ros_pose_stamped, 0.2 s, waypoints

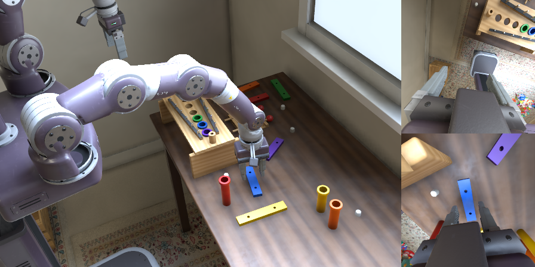R 544 -162 766, 0 -1 -100, 94 -33 0, 48. L 343 313 1064, 0 0 -100, 0 -100 0, 94. Base. Camera 36 -942 1743, 31 69 -65, 87 -48 -10
right_pose: {position: {x: 0.5444, y: -0.1622, z: 0.7658}, orientation: {x: 0.816, y: 0.578, z: 0.000, w: 0.003}}
right_gripper: {position: 0.0478}
left_pose: {position: {x: 0.3426, y: 0.3132, z: 1.0638}, orientation: {x: 1.000, y: 0.000, z: 0.002, w: 0.001}}
left_gripper: {position: 0.0940}
base: {forward: 0.0000, left: 0.0000, turn_left: 0.000}

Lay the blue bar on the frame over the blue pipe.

right_pose: {position: {x: 0.5455, y: -0.1608, z: 0.7481}, orientation: {x: 0.816, y: 0.578, z: 0.001, w: 0.003}}
left_pose: {position: {x: 0.3428, y: 0.3131, z: 1.0637}, orientation: {x: 1.000, y: 0.000, z: 0.001, w: 0.000}}
